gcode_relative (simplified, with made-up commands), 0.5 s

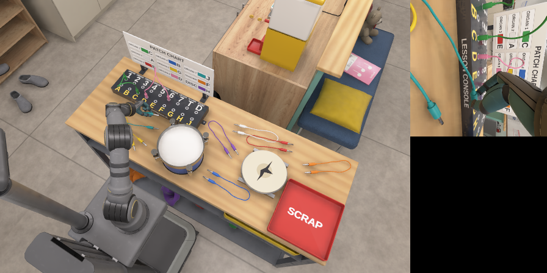R 513 216 74, 19 -59 -78, 95 31 0, 2, tips 13 29 104, 13 50 106, 6 38 53. Base. Camera 10 -379 1259, 39 22 -89, 48 -88 0

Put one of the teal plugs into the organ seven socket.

G91 G1 X7.9 Y-6.3 Z113.8 A18.9 B6.0 C0.1 S0.0
M100 (thumb) 2.2 11.6 -6.3
M100 (index) 3.5 -10.8 -6.6
